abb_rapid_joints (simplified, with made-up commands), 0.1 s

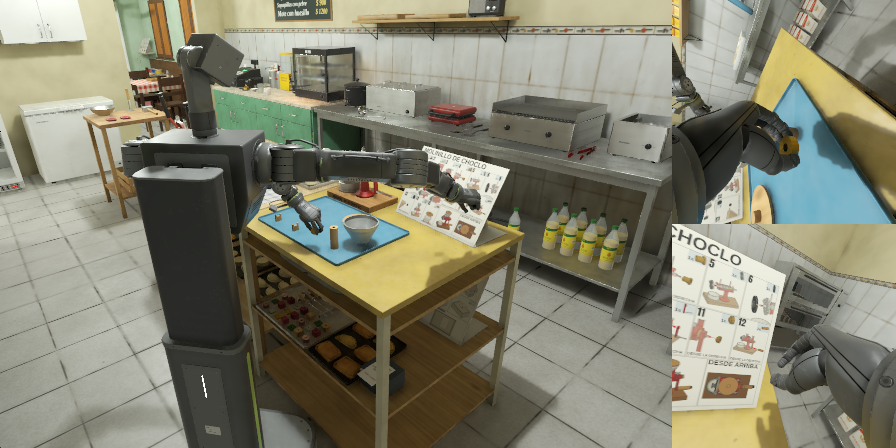R joints 77 88 -104 76 25 -35 116, 472 -719 160, 43 -16 -89, 28 -91 30, 4, tips 12 27 105, 13 52 105, 5 37 62, -8 34 55, -18 33 50. L joints 80 2 -114 83 99 -25 -57, 418 -181 71, 32 -20 -93, 54 84 1, 22, tips 13 -21 104, 20 -55 105, 5 -56 105, -8 -35 47, -18 -35 43. Torso joints 848. Base. Camera -987 -550 765, 89 18 -42, 19 -98 -3
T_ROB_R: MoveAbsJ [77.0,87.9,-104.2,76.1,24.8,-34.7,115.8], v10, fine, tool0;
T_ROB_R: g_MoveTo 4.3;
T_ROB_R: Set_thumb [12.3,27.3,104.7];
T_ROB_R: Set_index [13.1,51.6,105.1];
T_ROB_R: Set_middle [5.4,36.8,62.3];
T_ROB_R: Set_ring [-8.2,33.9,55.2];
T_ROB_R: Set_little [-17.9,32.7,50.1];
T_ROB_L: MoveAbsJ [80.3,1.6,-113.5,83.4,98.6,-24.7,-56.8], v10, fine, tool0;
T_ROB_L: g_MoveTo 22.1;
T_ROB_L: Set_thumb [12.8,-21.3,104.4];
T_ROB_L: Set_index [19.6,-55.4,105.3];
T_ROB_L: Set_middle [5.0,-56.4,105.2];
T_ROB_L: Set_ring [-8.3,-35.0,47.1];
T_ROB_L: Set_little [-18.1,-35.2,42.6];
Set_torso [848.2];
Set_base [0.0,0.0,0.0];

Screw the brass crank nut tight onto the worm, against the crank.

T_ROB_R: g_MoveTo 4.4;
T_ROB_R: Set_thumb [12.4,27.0,104.8];
T_ROB_R: Set_index [12.9,51.9,105.1];
T_ROB_R: Set_middle [5.1,36.6,62.0];
T_ROB_R: Set_ring [-8.2,34.0,55.6];
T_ROB_R: Set_little [-17.3,32.7,50.1];
T_ROB_L: MoveAbsJ [80.6,1.8,-113.3,83.9,98.6,-24.9,-56.6], v30, fine, tool0;
T_ROB_L: g_MoveTo 7.3;
T_ROB_L: Set_thumb [14.0,-37.1,100.1];
T_ROB_L: Set_index [18.6,-47.8,103.3];
T_ROB_L: Set_middle [4.8,-49.0,102.9];
T_ROB_L: Set_ring [-8.9,-35.4,46.7];
T_ROB_L: Set_little [-17.8,-35.3,42.5];
Set_base [-0.1,0.0,0.0];
